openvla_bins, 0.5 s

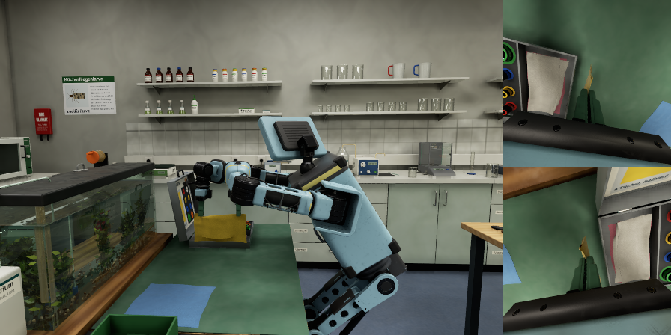R -237 216 1516, -6 99 11, 5 -10 99, 2. L -61 214 1507, 0 99 13, -6 13 -99, 2. Base. Camera 579, -1 -99 -12

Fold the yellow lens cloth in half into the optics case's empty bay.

128 128 128 128 128 128 12 128 128 128 128 128 128 12 129 89 128
